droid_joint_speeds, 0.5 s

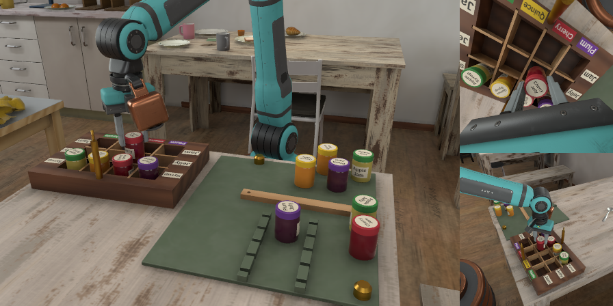R joints 11 5 105 0 70 -64, 680 -123 94, 0 0 -100, -79 61 0, 43. Camera 1388 472 467, -82 -40 -42, -44 90 -1

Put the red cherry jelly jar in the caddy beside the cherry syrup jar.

[0.00, 0.02, 0.05, 0.00, -0.06, 0.00, 0.51]
